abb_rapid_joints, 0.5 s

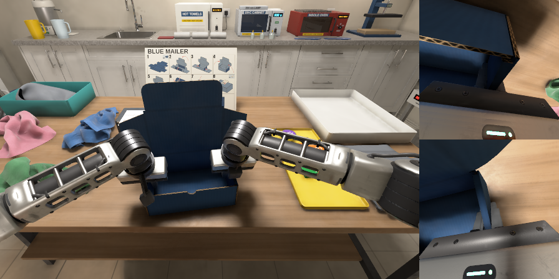R joints 68 20 -81 82 51 -75 -125, 555 -53 827, 39 6 -92, 14 -99 0, 10. L joints 51 34 -60 98 41 -88 -121, 515 168 824, 37 5 -93, -13 99 0, 9. Torso joints 383. Base. Camera 124 -1 1271, 81 0 -59, 0 -100 0
T_ROB_R: MoveAbsJ [68.3,19.9,-81.0,81.7,50.9,-74.5,-124.9], vmax, fine, tool0;
T_ROB_R: g_MoveTo 9.7;
T_ROB_L: MoveAbsJ [51.1,34.5,-60.4,98.2,40.6,-87.8,-120.6], vmax, fine, tool0;
T_ROB_L: g_MoveTo 9.2;
Set_torso [382.7];
Set_base [0.0,0.0,0.0];

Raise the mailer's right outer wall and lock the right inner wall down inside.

T_ROB_R: MoveAbsJ [66.2,18.6,-81.9,77.7,49.0,-70.4,-125.9], vmax, fine, tool0;
T_ROB_R: g_MoveTo 8.0;
T_ROB_L: MoveAbsJ [49.3,34.8,-61.7,97.8,37.9,-83.9,-120.8], vmax, fine, tool0;
T_ROB_L: g_MoveTo 0.0;
Set_torso [381.0];
Set_base [0.0,0.1,0.0];
